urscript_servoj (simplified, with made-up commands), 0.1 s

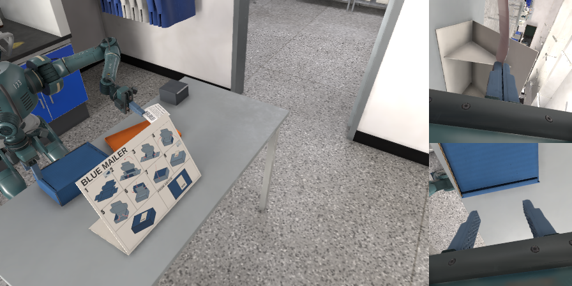R joints 116 29 -104 85 -68 91 -37, 498 -131 151, 0 0 -100, 100 1 0, 66. L joints 120 66 -121 117 22 -46 -5, 596 302 200, 97 0 -25, 25 -3 97, 0. Torso joints 253. Base. Camera 1485 -365 964, -46 60 -66, 79 61 0
right: servoj([2.0212, 0.5032, -1.8140, 1.4841, -1.1816, 1.5886, -0.6444])
right: rq_move(101)
left: servoj([2.1026, 1.1582, -2.1157, 2.0417, 0.3787, -0.8034, -0.0793])
left: rq_move(255)
set_torso([0.253])
set_base([0.000, 0.000, 0.0000])

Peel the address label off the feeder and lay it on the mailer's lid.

left: servoj([2.0844, 1.1242, -2.0897, 2.0651, 0.4043, -0.6439, -0.1505])
set_base([0.000, 0.000, 0.0001])
